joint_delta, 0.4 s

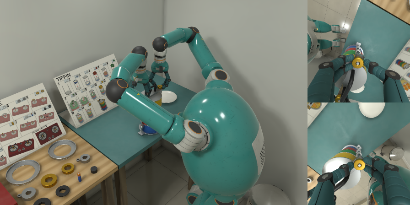R joints 127 72 -70 123 123 -97 -132, 345 -147 1107, 0 -1 -100, -83 -55 1, 21, tips 0 -19 145, 12 19 146, -12 18 146. L joints 136 44 -81 99 -59 90 87, 392 -14 1105, 1 -1 -100, 100 4 1, 22, tips 0 19 145, 12 -19 146, -12 -20 146. Torso joints 437. Base. Camera -191 1120 1945, 34 -75 -57, -91 -41 0

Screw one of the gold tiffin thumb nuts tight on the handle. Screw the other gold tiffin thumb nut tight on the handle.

R541509447502507524851482t500521491i500482493m500484494 L455489562500465540158481t500479491i500516494m500516494 B500500500
